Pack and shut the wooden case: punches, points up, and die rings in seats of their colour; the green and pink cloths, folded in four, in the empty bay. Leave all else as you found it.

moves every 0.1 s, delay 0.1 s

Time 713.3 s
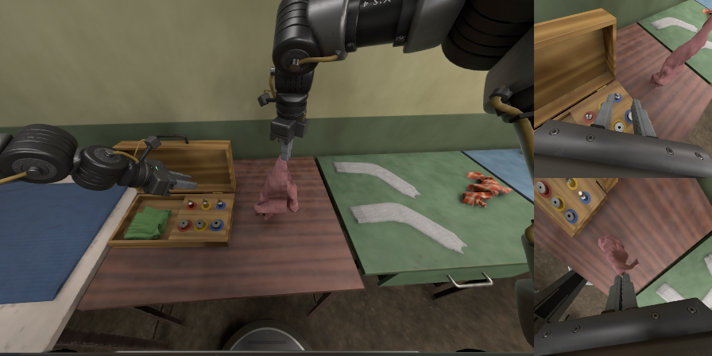C545 R509577349499600500543500590002e559496310 L442600346557568547564500423030e351543280 E500545

R487460483500485500500 L524482499508514488500
R489469487500488500500 L524482499507514488500e498508500
R493478491500492500500 L524482498507515487500e501507503
R497490496 L524483498506515487500
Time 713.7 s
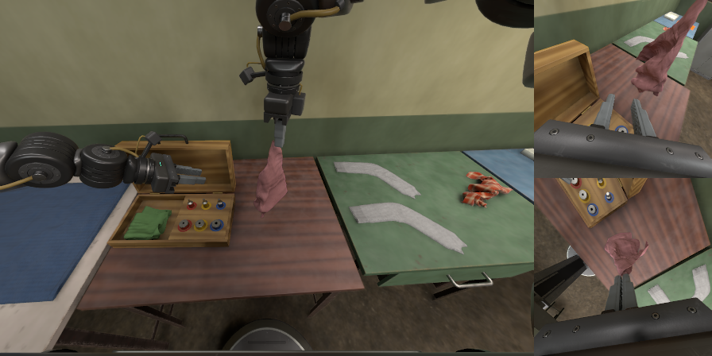C545 R504563343499600501525500597002e555488303 L452593346575552540547500412030e350547280 E500545

R499497499 L525483498505515487500
L524482498505514487500
L523482497504514487500
L522482496504515486500
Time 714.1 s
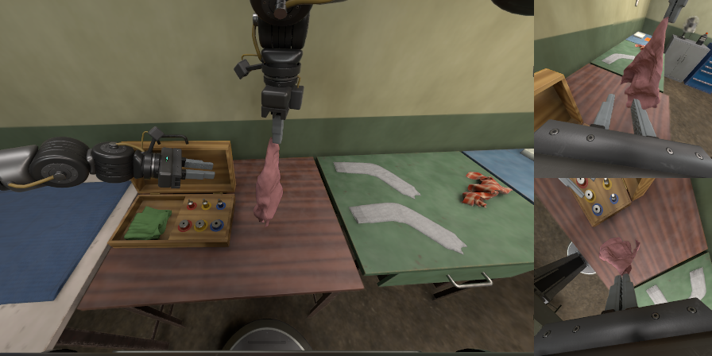C545 R504562342500600500524500597002e555487302 L461586345590535527529500404030e352551284 E500545

R500499500500499500500 L522482496503515486500
L521483496502514487500
L520484497501513488500
L515488497500510490500
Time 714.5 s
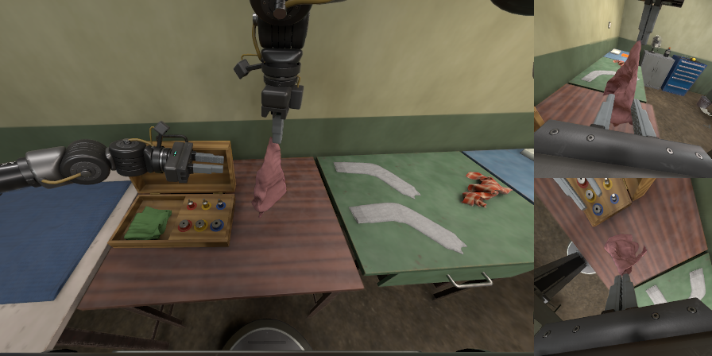C545 R504561343500600500523500597002e555487302 L470579343598517509509501400030e357555292 E500545

L510492498500507493500
R500500499 L505495499
hold
hold
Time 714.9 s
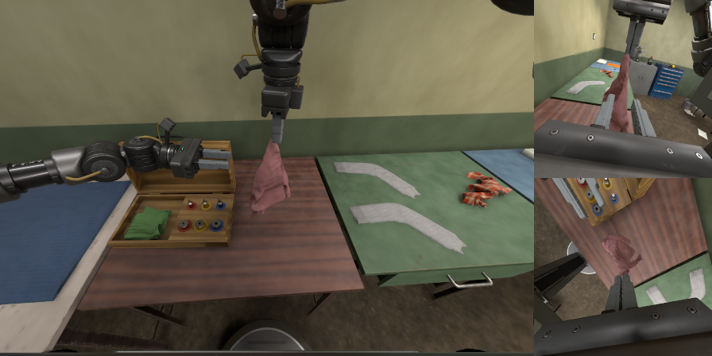C545 R504561342500600500523500597002e555487302 L473576343600509500500500400030e359557294 E500545

hold
hold
hold
hold
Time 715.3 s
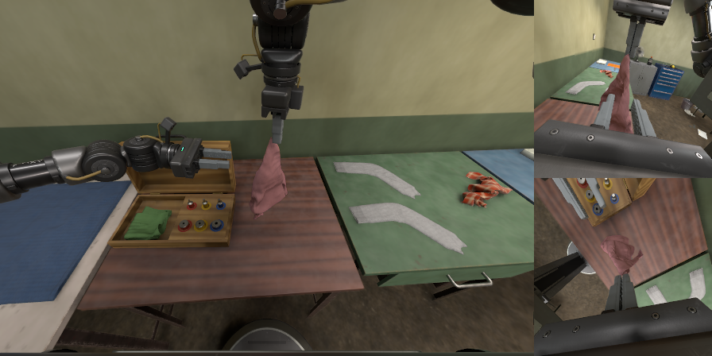C545 R504561342500600500523500597002e555487302 L473576343600509500500500400030e359557294 E500545

L500500499
hold
hold
hold
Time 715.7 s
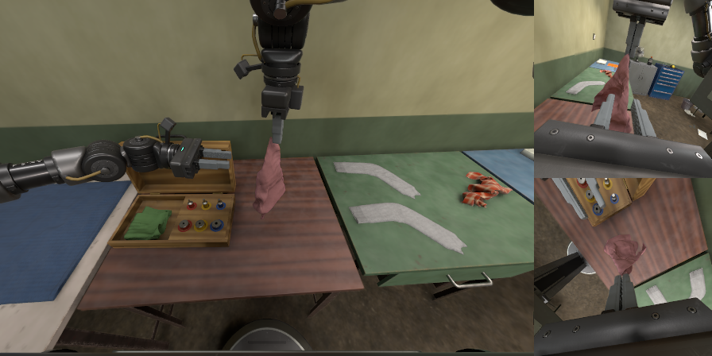C545 R504561342500600500523500597002e555487302 L473576343600509501501500400030e359557294 E500545

hold
hold
hold
hold
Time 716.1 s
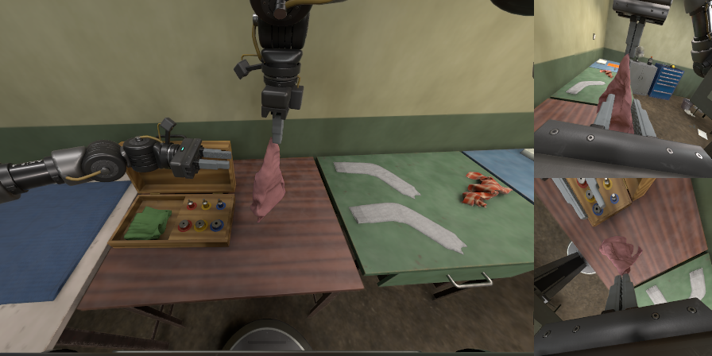C545 R504561342500600500523500597002e555487302 L473576343600509501501500400030e359557294 E500545

hold
hold
hold
hold
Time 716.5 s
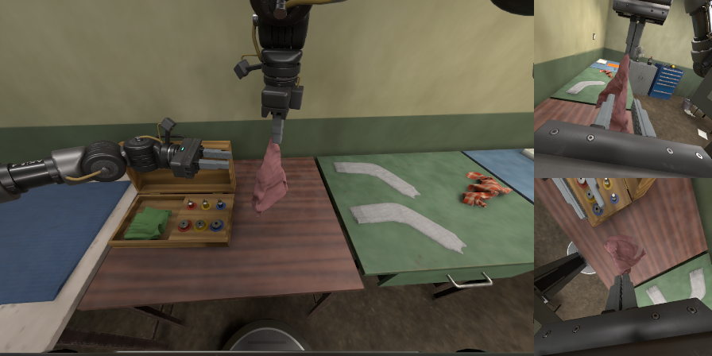C545 R504561342500600500523500597002e555487302 L473576343600509501501500400030e359557294 E500545

hold
hold
hold
hold
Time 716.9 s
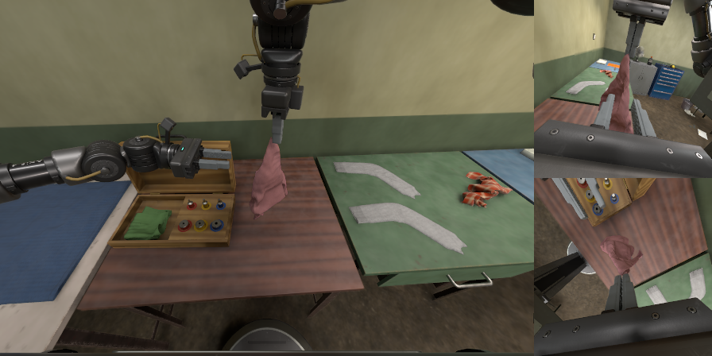C545 R504561342500600500523500597002e555487302 L473576343600509501500500400030e359557294 E500545

hold
hold
hold
hold
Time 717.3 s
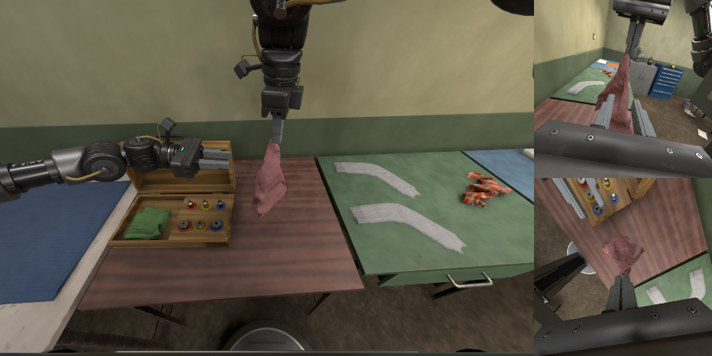C545 R504561342500600500523500597002e555487302 L473576343600509501500500400030e359557294 E500545

hold
hold
hold
hold
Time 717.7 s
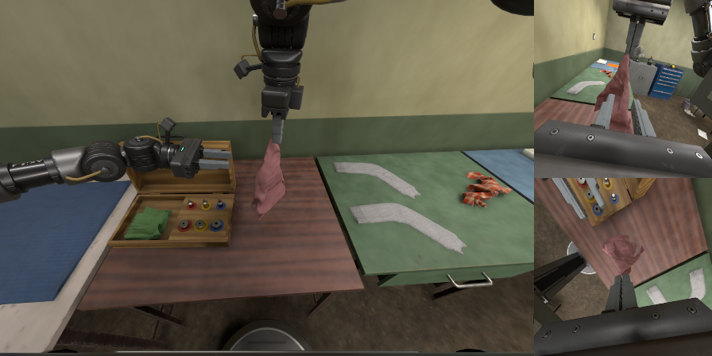C545 R504561342500600500523500597002e555487302 L473576343600509501500500400030e359557294 E500545

hold
hold
hold
hold
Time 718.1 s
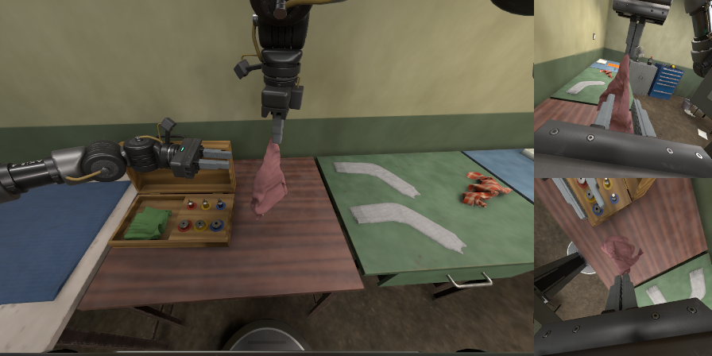C545 R504561342500600500523500597002e555487302 L473576343600509501500500400030e359557294 E500545

hold
hold
hold
hold
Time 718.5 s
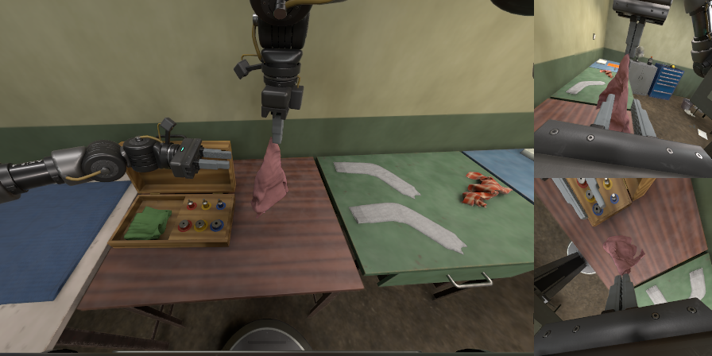C545 R504561342500600500523500597002e555487302 L473576343600509501500500400030e359557294 E500545

hold
hold
hold
hold
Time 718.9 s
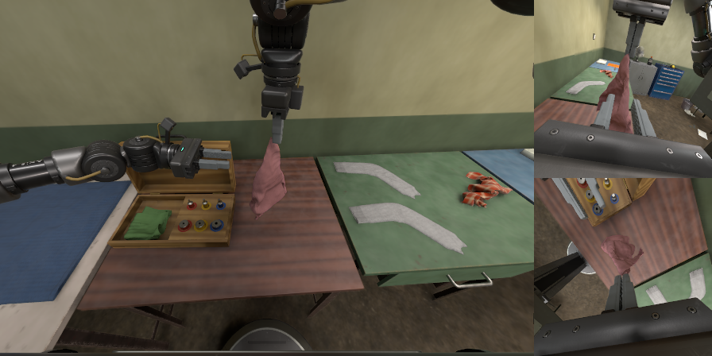C545 R504561342500600500523500597002e555487302 L473576343600509501500500400030e359557294 E500545

hold
hold
hold
hold
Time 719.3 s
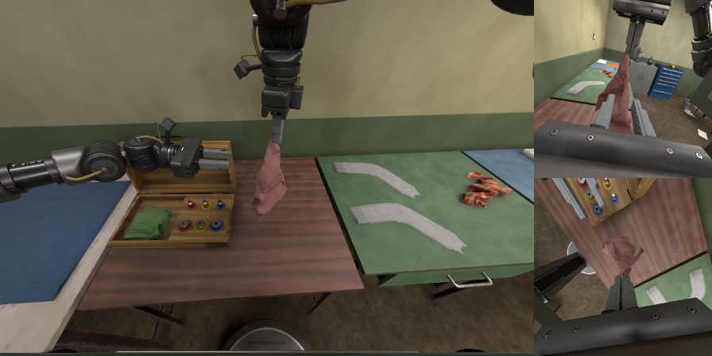C545 R504561342500600500523500597002e555487302 L473576343600509501501500400030e359557294 E500545

hold
hold
hold
hold
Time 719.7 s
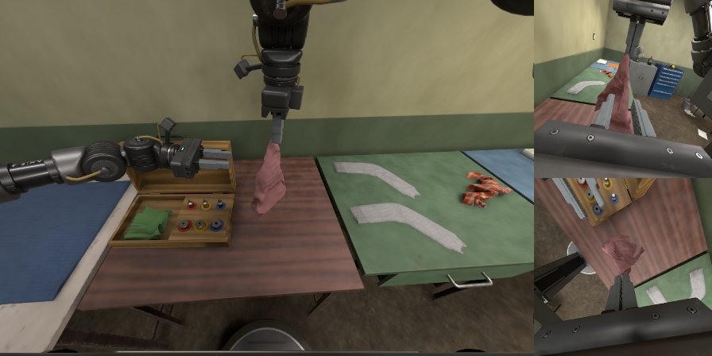C545 R504561342500600500523500597002e555487302 L473576343600509501501500400030e359557294 E500545

hold
hold
hold
hold
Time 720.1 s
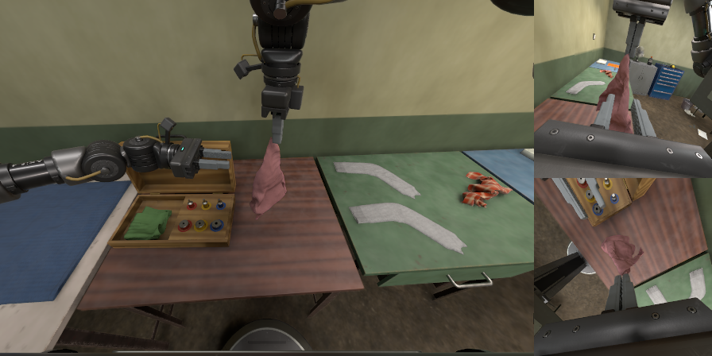C545 R504561342500600500523500597002e555487302 L473576343600509501500500400030e359557294 E500545

hold
hold
hold
hold
R501500500500490500500
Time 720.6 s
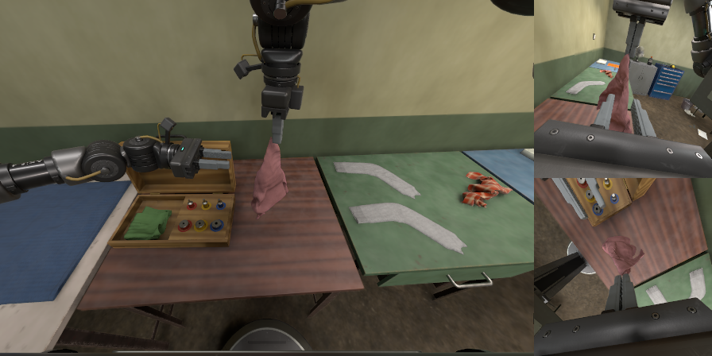C545 R504561342500600500523500597002e555487302 L473576343600509501501500400030e359557294 E500545

R501500500500480500500 L501501500500500500503
R500499500500472500500 L502508502
R500499499500469500500 L503517505500499500500e504505505
R500500499500467500500 L505530510500498500500e508511509
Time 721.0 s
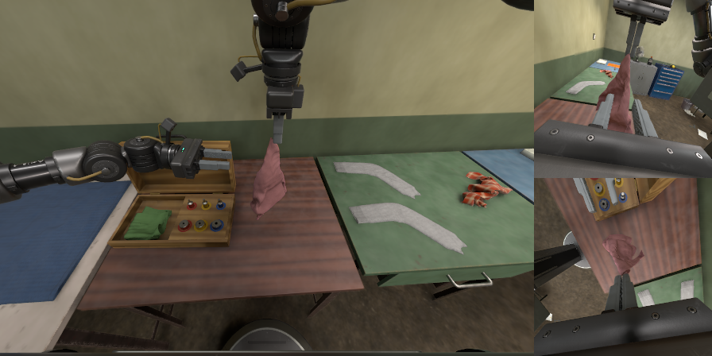C545 R504561343500600500495500600001e554486300 L474578343600509501500500400033e360558295 E500545

R500500500500467500500 L507539513500497500500
R500500501500467500500 L509548515500497500500
R500499501500468500500 L509551516500496500500
R500500500501470500500 L509549515500496500500
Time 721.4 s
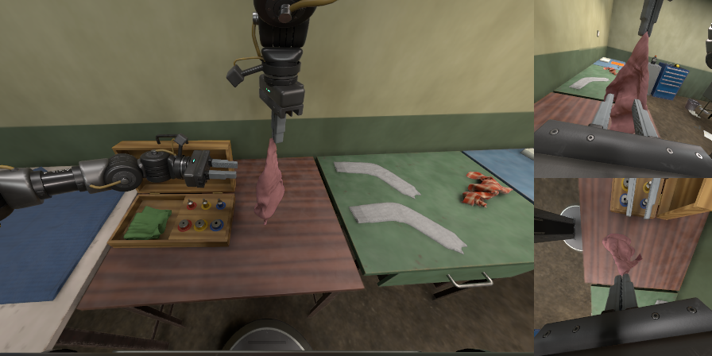C545 R504561343500600500451500587001e553483297 L476594348599509504504500400033e365567300 E500545

R500500499501474500500 L508544513500496500500
R501500499500484500500 L506534510
L504523507500498500500
L502511504
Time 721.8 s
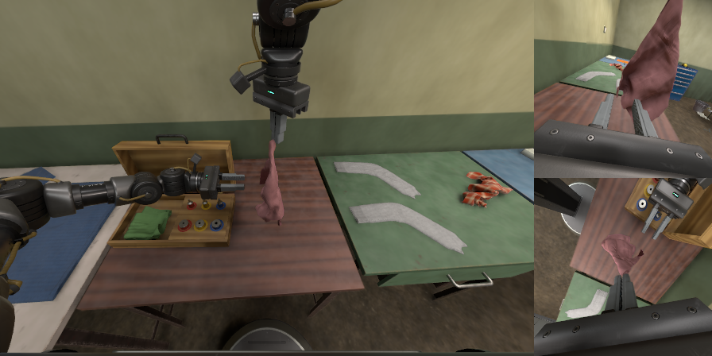C545 R504561342500600500428500569001e552482296 L479610353599509508508500400033e370576303 E500545

R500500500500500500500 L501504501
hold
hold
hold
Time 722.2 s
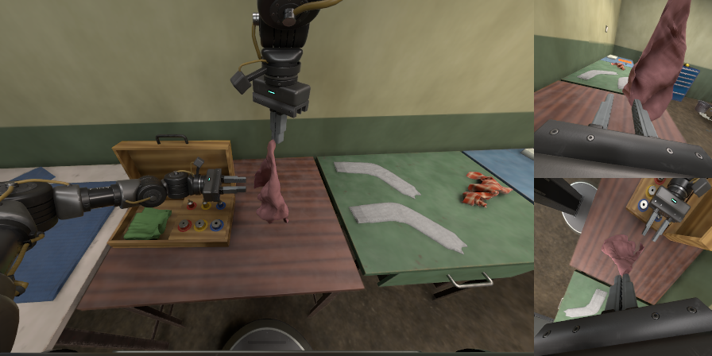C545 R504561343500600500428500569001e552482296 L480612354599509509509500400033e371576303 E500545

hold
hold
hold
hold
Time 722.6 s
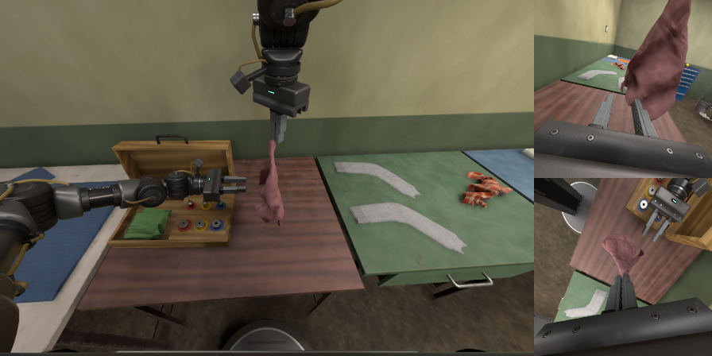C545 R504561343500600500428500569001e552482296 L480612354599509509509500400033e371576303 E500545

hold
hold
hold
hold
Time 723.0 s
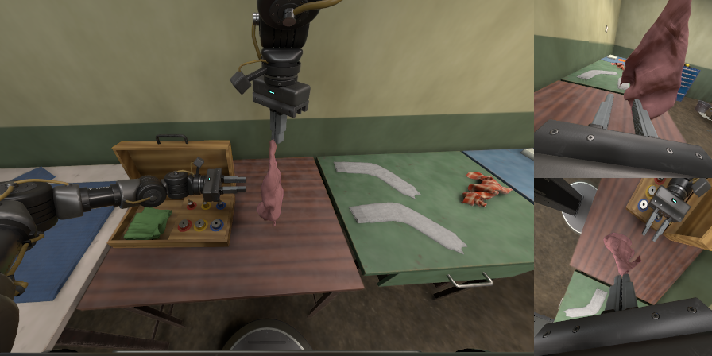C545 R504561343500600500428500569001e552482296 L480612354599509509509500400033e371576303 E500545

L506498502500502500497
L512496504500504500500
L518493507500506500500
L520493508500507500500
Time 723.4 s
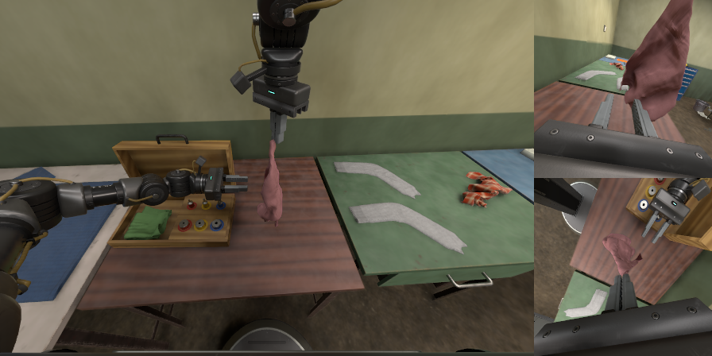C545 R504561343500600500428500569001e553482296 L483611355599509506506500400030e375576306 E500545

L519493507500506500500e520493517
L515495505500504500500e516495513
L514497502500502500500
L514500500
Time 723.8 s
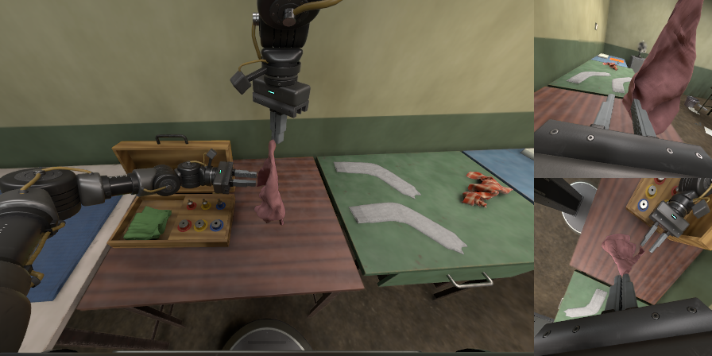C545 R504561343500600500428500569001e552482296 L489609358600509498498500400030e381574312 E500545

L516501500
L518502500
L520502499
L519502499
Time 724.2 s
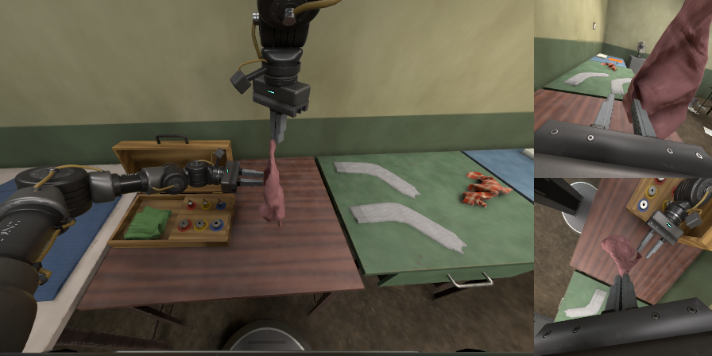C545 R504561343500600500428500569001e552482296 L496609358600509498498500400030e386576314 E500545

L517501499
L513501500
L508500499
hold
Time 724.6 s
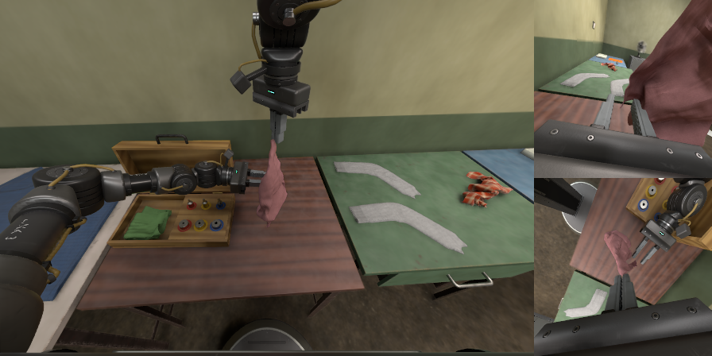C545 R504561343500600500428500569001e552482296 L502610357600509498498500400030e389577316 E500545

hold
L499500500500500500470
hold
hold
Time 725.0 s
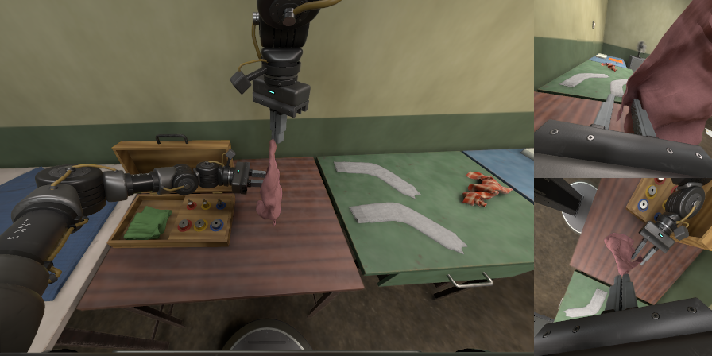C545 R504561343500600500428500569001e552482296 L503610357600509498498500400030e389577316 E500545

hold
hold
hold
hold
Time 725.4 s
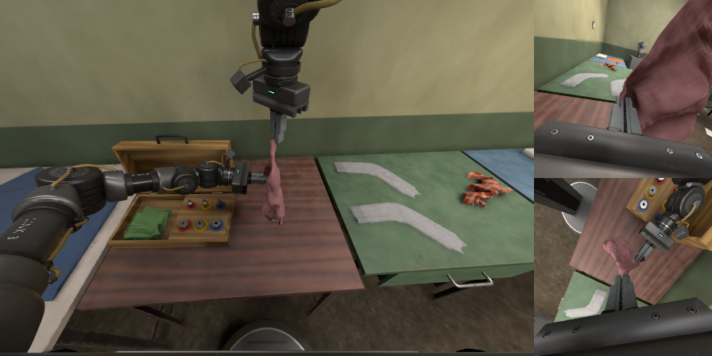C545 R504561343500600500428500569001e552482296 L503610357600509498498500400002e389577316 E500545

hold
hold
hold
hold
